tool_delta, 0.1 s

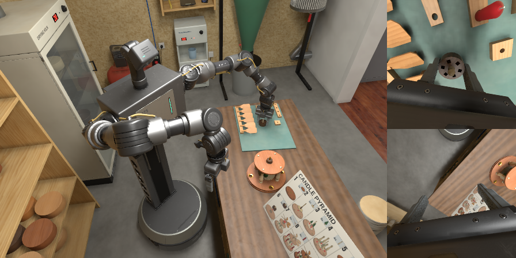R 28 798 531, 0 100 0, 48 0 87, 110. L 387 1185 1211, 0 100 0, 87 0 -49, 51. Base. Camera 1219, -6 71 71, 100 8 0

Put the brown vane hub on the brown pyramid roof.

R500500500 L500500494500500500490 B500500500
